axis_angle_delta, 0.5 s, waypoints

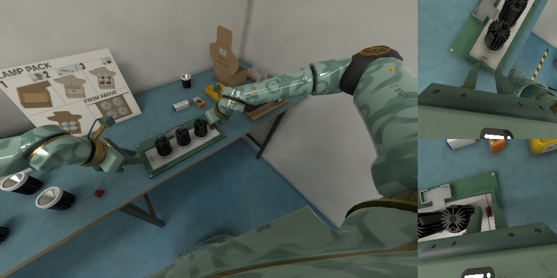R 576 -182 61, 50 14 -86, 26 -96 -1, 24. L 469 125 94, 28 -43 -86, -83 -55 0, 35. Base. Camera 164 -25 499, 58 -20 -79, -33 -94 0

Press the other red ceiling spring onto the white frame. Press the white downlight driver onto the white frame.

right position: 3.6 -2.5 5.5; rotation: 0.10 -0.24 0.97 10.1; gripper: 5.8
left position: 0.0 0.0 0.0
base: 0.0 0.0 0.0
